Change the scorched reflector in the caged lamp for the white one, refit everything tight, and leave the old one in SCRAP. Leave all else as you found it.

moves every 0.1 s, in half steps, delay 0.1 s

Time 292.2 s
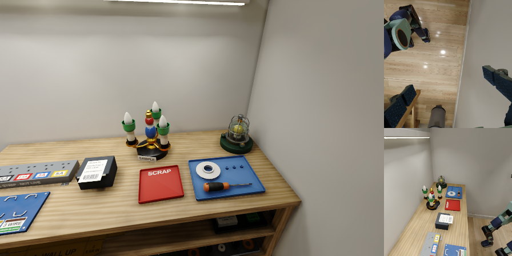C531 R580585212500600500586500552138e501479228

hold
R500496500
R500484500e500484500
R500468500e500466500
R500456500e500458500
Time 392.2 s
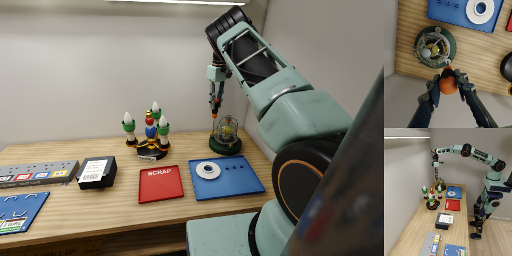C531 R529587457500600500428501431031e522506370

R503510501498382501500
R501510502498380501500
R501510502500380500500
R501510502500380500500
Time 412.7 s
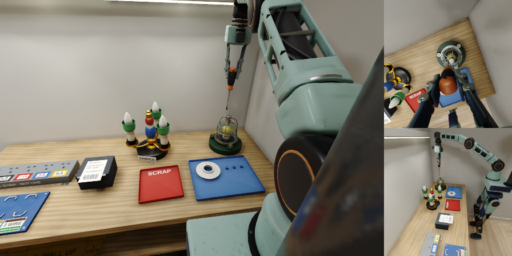C531 R544549453497600500600503494031e542492366

R528500505500584500500
R527498505498584501500
R528500505498584501500
R530500504500586500500
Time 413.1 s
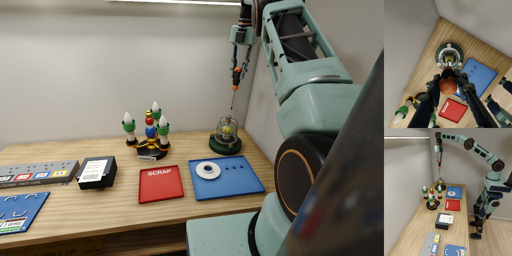C531 R552549454497600501571503429031e545496368

R528498503500584500500
R528498505500584500500
R528502505498584501500
R528504503499584503500
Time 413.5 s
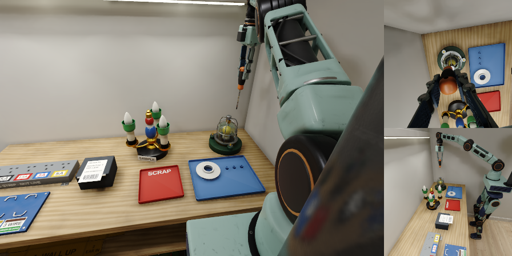C531 R557549455498600502522502403031e547497368

R525512502501584502500
R520526506500584500500
R513544514500586500500
R505570522498584501500
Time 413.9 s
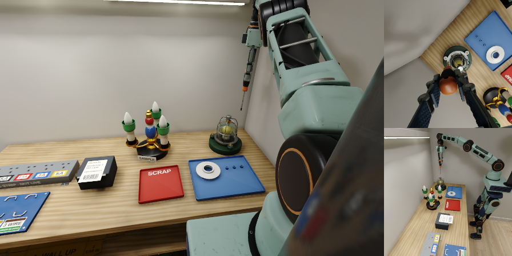C531 R563553456499600502452502412031e549500370

R501588526498582501500
R498596525500580500500
R496590520500572500500
R493570514500556500500
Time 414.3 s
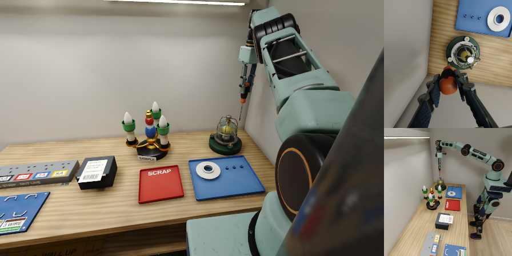C531 R563570461500600501413500450031e549509373

R493554510502540499500
R489534500502520499500e474490501
R486518493500506500500e472484495
R490510493500502500500
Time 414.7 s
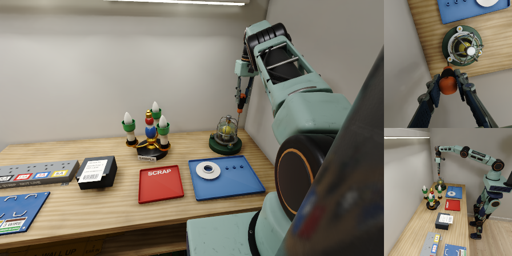C531 R562583462500600502402501479031e546513374

R497504497
R501500497
hold
hold
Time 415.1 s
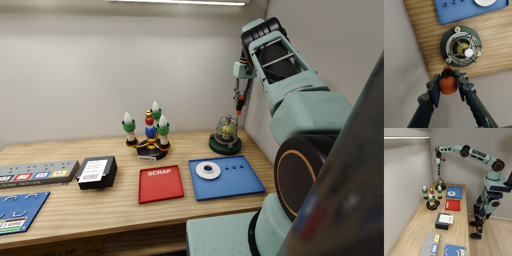C531 R560584461500600502402501480031e543511374

hold
R497506499
R496512500
R496514502
R499512503
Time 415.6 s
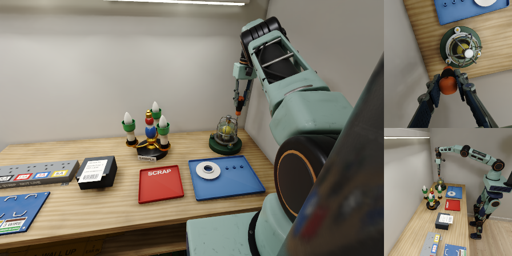C531 R560586461500600502402501480031e543511374

R500514500
R500514500500494500500
R500510500500454500500
R501510502500412500500
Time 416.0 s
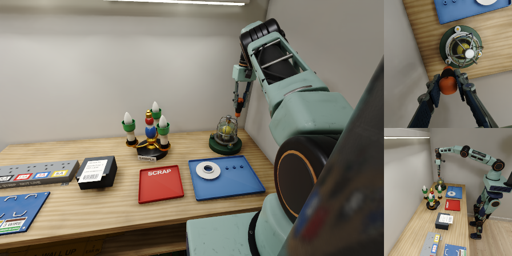C531 R560588461501600502403501474031e543512374

R501512502499392498500
R501512502499388498500
R501510502499388498500
R503510501499388498500
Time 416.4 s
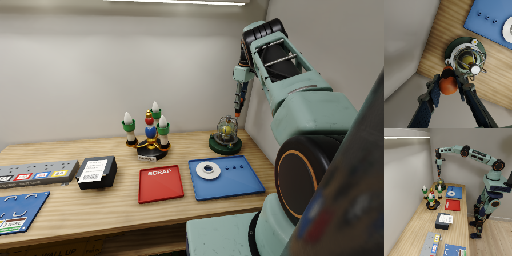C531 R560588462501600502451502413031e545511374

R501510502499388498500
R501510502499388498500
R502510504499386498500
R501510502499388498500
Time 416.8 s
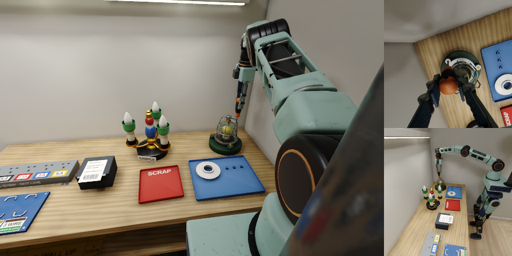C531 R560587462501600502533501405031e547511374

R501510502499388498500
R501510502499386498500
R501510502499388498500
R499510503499388498500
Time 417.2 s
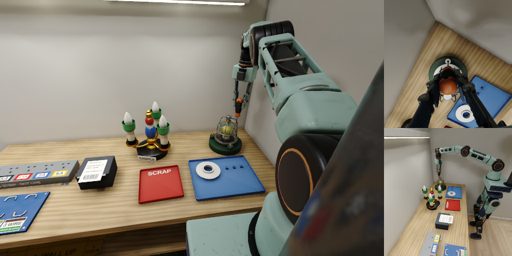C531 R560587462500600502592500461031e549511374

R499510503499388498500
R501510502500388500500
R501510502500388500500
R498510501499388498500
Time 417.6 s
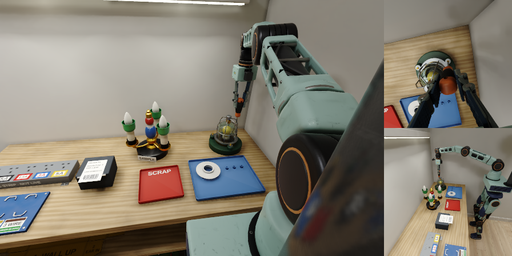C531 R560587462500600502591499543031e550511374

R498510501499386498500
R498510501500388500500
R500510500500388500500
R498510501500386500500
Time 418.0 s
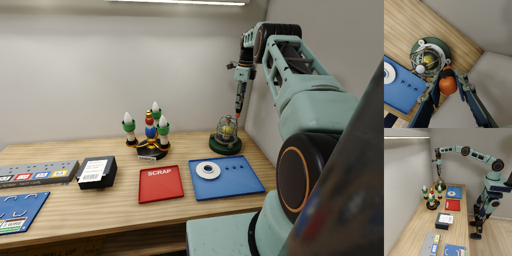C531 R559587462501600501539498592031e551511374

R498510501499386498500
R500510500500396500500
R500510500500434500500
hold
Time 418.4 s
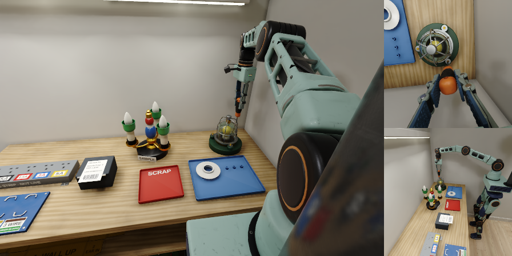C531 R559587462501600502459499591031e553510373

hold
hold
R500500500
R500490500501508502500
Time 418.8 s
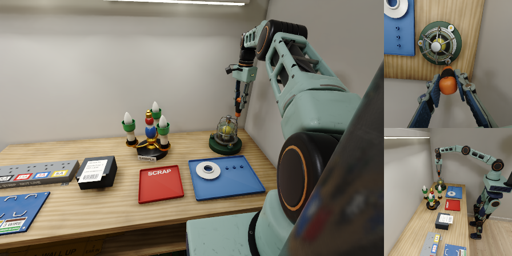C531 R559587462501600502449499586031e553510373

R501488502501548502500
R501492502501592502500
R500498500499614503500
R500500500499618503500
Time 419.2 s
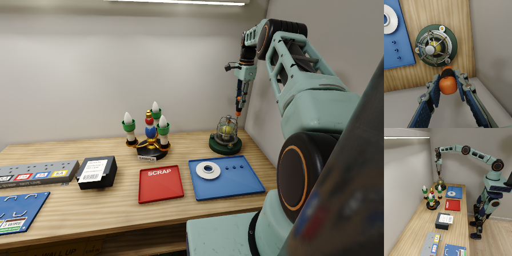C531 R560586462500600502494498600031e552510373

R500500500501618502500
R500500500501616502500
R501498502501618502500
R501500502499618503500
